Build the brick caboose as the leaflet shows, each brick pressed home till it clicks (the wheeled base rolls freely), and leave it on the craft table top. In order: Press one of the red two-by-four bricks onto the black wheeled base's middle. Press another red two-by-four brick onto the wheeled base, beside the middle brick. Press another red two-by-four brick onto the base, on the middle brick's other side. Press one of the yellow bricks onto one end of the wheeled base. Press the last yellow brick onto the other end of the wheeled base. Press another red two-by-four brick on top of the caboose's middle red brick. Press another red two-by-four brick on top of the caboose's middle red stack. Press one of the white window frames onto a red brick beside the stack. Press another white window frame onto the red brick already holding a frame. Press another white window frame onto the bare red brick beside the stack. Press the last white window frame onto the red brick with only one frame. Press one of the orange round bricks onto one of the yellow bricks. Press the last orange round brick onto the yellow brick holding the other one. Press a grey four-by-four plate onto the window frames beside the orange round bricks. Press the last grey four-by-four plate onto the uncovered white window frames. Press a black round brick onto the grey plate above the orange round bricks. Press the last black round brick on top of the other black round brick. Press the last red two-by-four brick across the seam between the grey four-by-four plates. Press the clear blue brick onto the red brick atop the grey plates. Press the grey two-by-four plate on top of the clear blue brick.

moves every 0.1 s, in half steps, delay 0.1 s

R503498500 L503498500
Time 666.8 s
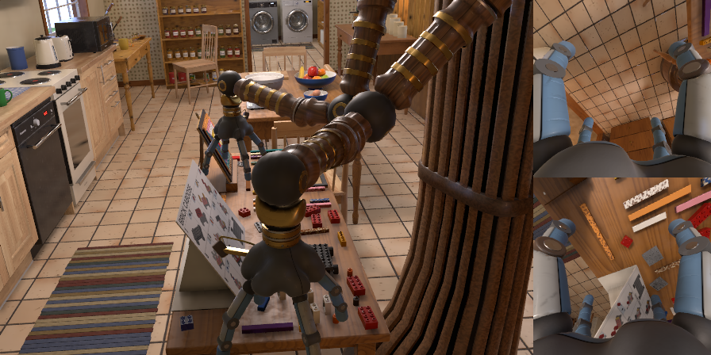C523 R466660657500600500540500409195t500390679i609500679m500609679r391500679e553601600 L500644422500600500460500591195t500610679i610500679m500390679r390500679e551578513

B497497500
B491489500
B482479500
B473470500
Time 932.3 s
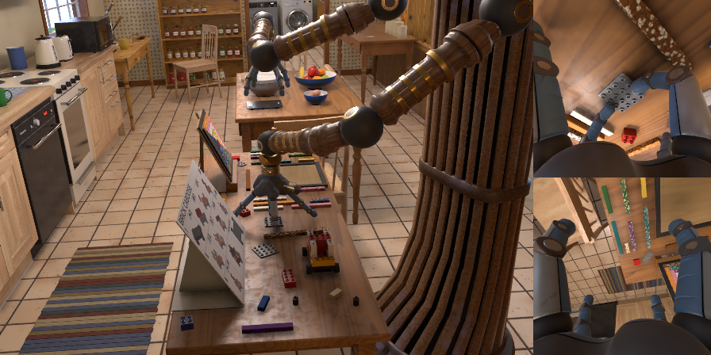C523 R495630809500600500417500444195t500390679i609500679m500609679r391500679e496577706 L496707640500600500507500400049t500535664i643500661m500466664r354500658e557601563

L504498499i493500505m500507496r508500506
L504494499i495500503r508500506
L502484499i499500501r508500506
L502474499r508500505
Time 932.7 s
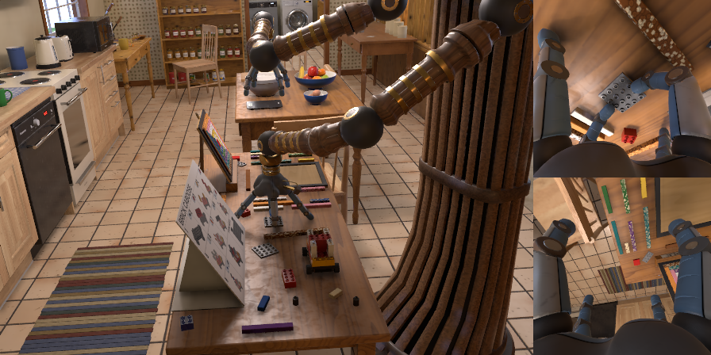C523 R495630809500600500417500444195t500390679i609500679m500609679r391500679e496577706 L496706640500600500507500400048t500534664i627500672m500466663r365500666e557600562

L502466499t500495497i503500498r508500505
L503464498r508500505
L503462500r508500505e491484494
L503464500e489482495
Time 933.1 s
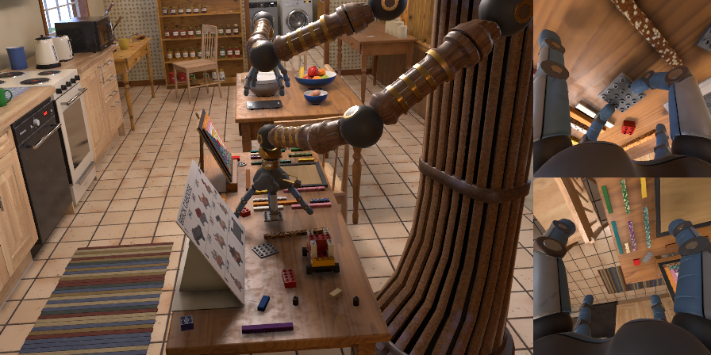C523 R495630809500600500417500444195t500390679i609500679m500609679r391500679e496577706 L496700640500600500507500400048t500534664i628500672m500466663r373500672e556599560

L502472499500500500500
L502484499
L503492498
hold
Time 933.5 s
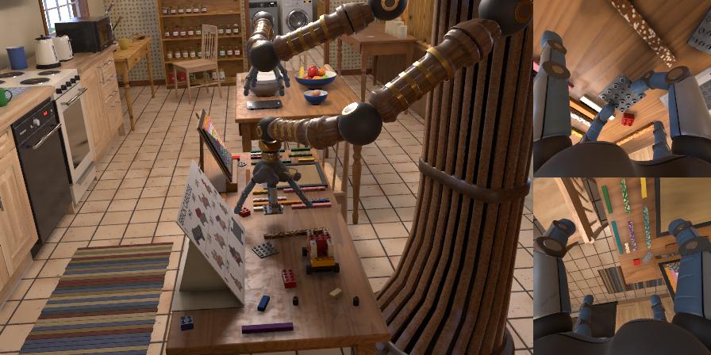C523 R495630809500600500417500444195t500390679i609500679m500609679r391500679e496577706 L496694640500600500507500400048t500534664i627500672m500466663r379500675e555596558

hold
hold
L505490497500506500500
L508480494500512500500
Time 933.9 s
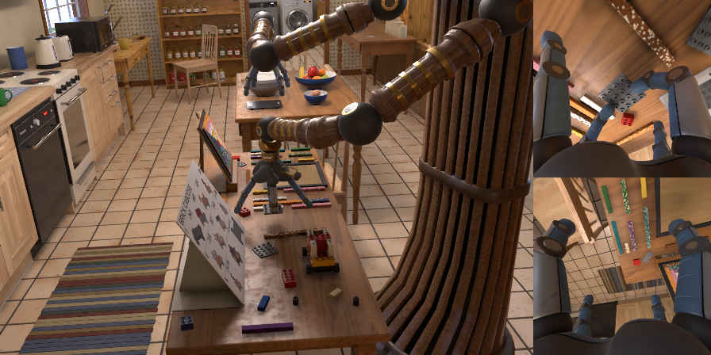C523 R495630809500600500417500444195t500390679i609500679m500609679r391500679e496577706 L496693640500600500506500400048t500534664i627500673m500466663r379500675e555596557

L515474487500518500500
L521472478500524500500
L527470469500530500500
L532472463500534500500e503482452
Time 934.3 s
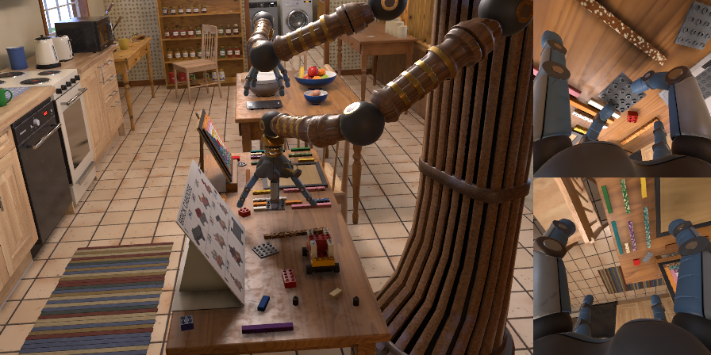C523 R495630809500600500417500444195t500390679i609500679m500609679r391500679e496577706 L500688636499600500488500401048t500534664i627500673m500466663r379500675e556594549

L537474459499536498500e504480451
L536474457499536498500e505480452
L535476456499536498500e508480453
L532476455499534498500e508480453
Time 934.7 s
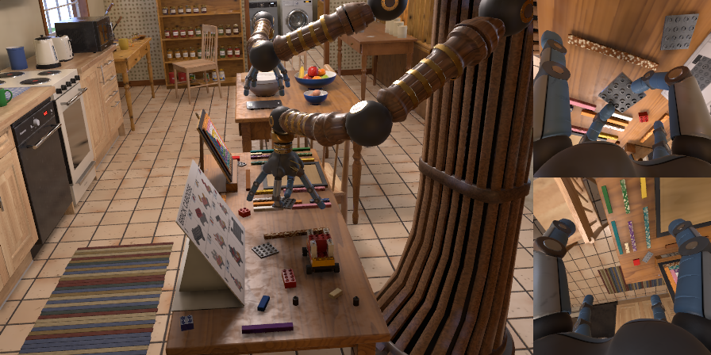C523 R495630809500600500417500444195t500390679i609500679m500609679r391500679e496577706 L508682627499600500461500408048t500534664i627500673m500466663r379500675e558590537

L530476452499534498500e508478453
L529480450500536497500e509476454
L528484449499536498500
L528486449499536498500t500494497m500506498
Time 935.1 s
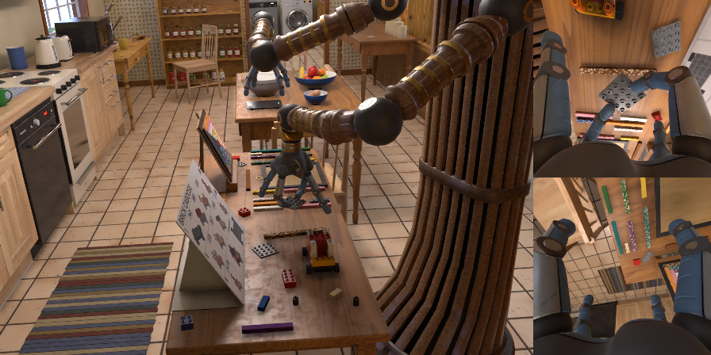C523 R495630809500600500417500444195t500390679i609500679m500609679r391500679e496577706 L514678616499600500437500422048t500534664i627500673m500466663r379500675e561585525

L526488447500534500500
L525492446500534500500
L525496446499536498500
L525496446499536498500
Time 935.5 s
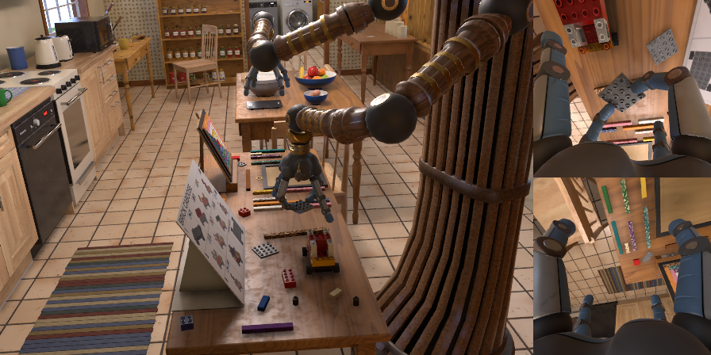C523 R495630809500600500417500444195t500390679i609500679m500609679r391500679e496577706 L519677604499600500418499442048t500533664i627500673m500465665r379500675e565580514

L528498446500534500500t500496497m500508496e517470459
L526500447500534500500
L525502446499536498500
L525504446499534498500
